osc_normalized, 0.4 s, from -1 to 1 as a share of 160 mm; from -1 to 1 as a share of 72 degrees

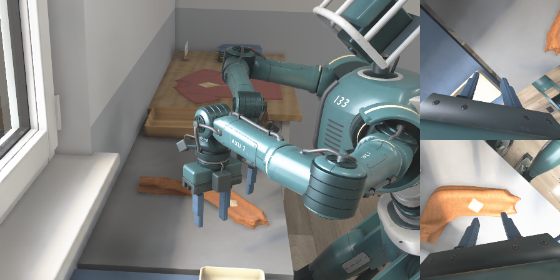R 337 31 843, 4 -4 -100, -77 63 -5, 48. L 397 270 883, 0 0 -100, -83 -56 0, 48. Base. Camera 356 1307 1461, 4 -93 -37, -100 -6 3

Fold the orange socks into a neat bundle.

[-0.160, 0.094, 0.001, 0.001, 0.011, -0.210, 0.13, 0.022, 0.068, 0.010, 0.000, 0.000, 0.000, 0.14, 0.000, 0.000, 0.000]
